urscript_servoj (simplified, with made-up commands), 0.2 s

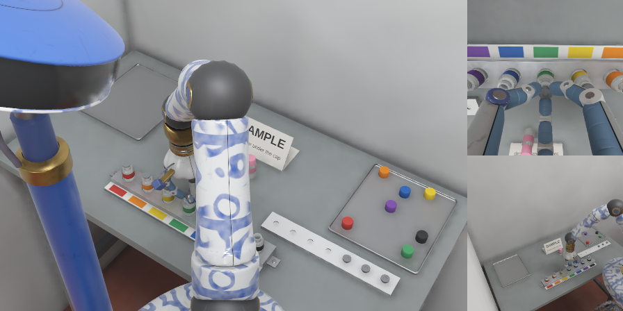R joints -33 30 16 112 -12 40 -3, 356 305 81, 0 0 -100, 51 86 0, 13, tips 0 -14 146, 13 8 146, -13 8 146. Torso joints 574. Base. Camera -327 -278 1134, 57 39 -72, 55 -83 0
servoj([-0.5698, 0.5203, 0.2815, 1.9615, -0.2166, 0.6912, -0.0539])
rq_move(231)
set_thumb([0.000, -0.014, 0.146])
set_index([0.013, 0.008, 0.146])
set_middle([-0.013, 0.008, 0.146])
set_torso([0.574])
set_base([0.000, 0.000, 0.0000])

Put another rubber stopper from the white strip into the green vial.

servoj([-0.5698, 0.5271, 0.2789, 1.9631, -0.2195, 0.6829, -0.0534])
rq_move(254)
set_thumb([0.000, -0.007, 0.143])
set_index([0.002, 0.001, 0.140])
set_middle([-0.003, 0.002, 0.141])
set_base([0.000, 0.000, -0.0001])
